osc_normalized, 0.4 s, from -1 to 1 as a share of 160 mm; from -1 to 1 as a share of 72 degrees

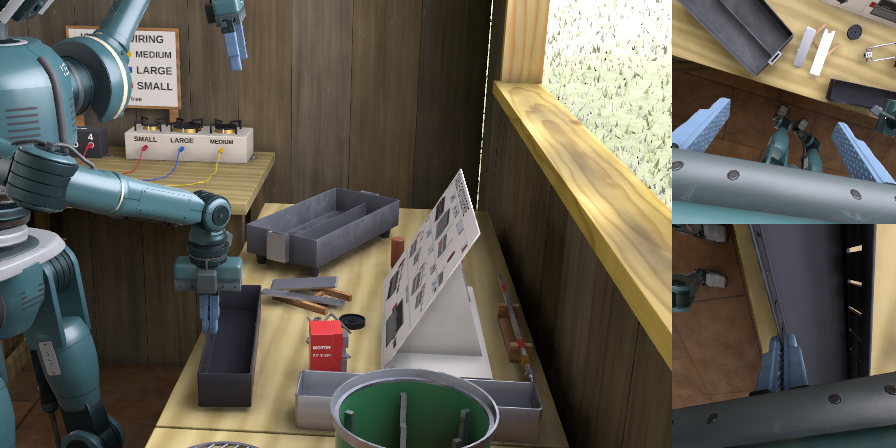R 463 -17 61, -1 0 -100, 90 43 -1, 3. L 339 318 475, 13 11 -99, 40 -91 -5, 110. Base. Camera 1200 -1216 705, -37 88 -31, 92 39 2

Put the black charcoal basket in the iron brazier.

[0.005, 0.000, 0.496, 0.000, 0.000, 0.000, 1.00, 0.000, 0.000, 0.000, 0.000, 0.000, 0.000, -1.00, 0.000, 0.000, 0.000]
